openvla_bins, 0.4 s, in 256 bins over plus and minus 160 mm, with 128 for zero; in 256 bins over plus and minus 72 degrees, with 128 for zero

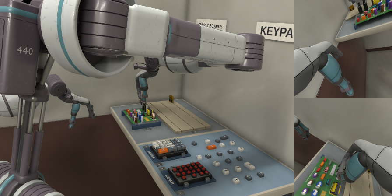R -26 -9 1333, -3 95 31, -35 -30 89, 28, tips 21 25 153, 22 90 155, 9 56 78. L -341 116 1335, 0 93 37, -57 30 -76, 119, tips 21 14 152, 30 -130 154, 6 -130 154. Base. Camera 528, 2 -95 -32

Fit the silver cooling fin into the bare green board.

122 145 135 128 128 128 27 128 128 128 128 128 128 128 128 128 128 128 128 128 128 128 255 128 128 128 128 128 128 128 128 128 128 128 128
